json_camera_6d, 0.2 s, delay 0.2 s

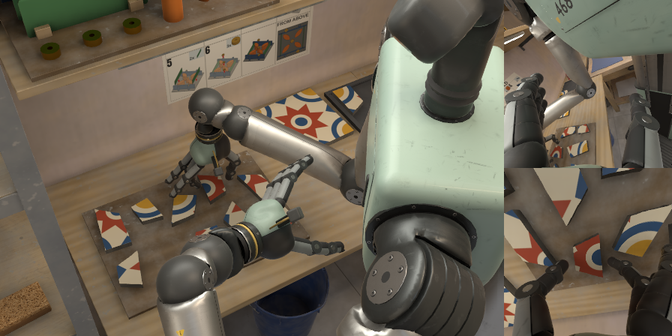R -93 26 1509, 1 67 74, -94 25 -21, 59, tips 0 -40 145, 23 102 129, 0 38 146, -23 101 131. L 106 64 1049, 73 -30 61, 42 90 -7, 126, tips 0 76 145, 23 -74 147, 0 -74 147, -23 -74 147. Camera 1190, 0 -67 -74
{"right": {"position": [-0.093, 0.026, 1.509], "rotation": [0.330, 0.698, -0.636, -0.944, 0.253, -0.213], "gripper": 0.059, "thumb": [0.000, -0.040, 0.145], "index": [0.023, 0.102, 0.129], "middle": [0.000, 0.038, 0.146], "ring": [-0.023, 0.101, 0.131]}, "left": {"position": [0.106, 0.064, 1.049], "rotation": [0.532, -0.307, -0.789, 0.422, 0.904, -0.067], "gripper": 0.126, "thumb": [0.000, 0.076, 0.145], "index": [0.023, -0.074, 0.147], "middle": [0.000, -0.074, 0.147], "ring": [-0.023, -0.074, 0.147]}}

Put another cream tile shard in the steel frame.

{"right": {"position": [-0.093, 0.026, 1.513], "rotation": [0.330, 0.698, -0.636, -0.944, 0.253, -0.213], "gripper": 0.060, "thumb": [0.000, -0.040, 0.145], "index": [0.023, 0.102, 0.129], "middle": [0.000, 0.037, 0.146], "ring": [-0.023, 0.103, 0.129]}, "left": {"position": [0.106, 0.064, 1.049], "rotation": [0.532, -0.306, -0.790, 0.422, 0.904, -0.066], "gripper": 0.126, "thumb": [0.000, 0.076, 0.145], "index": [0.023, -0.074, 0.147], "middle": [0.000, -0.074, 0.147], "ring": [-0.023, -0.074, 0.147]}}
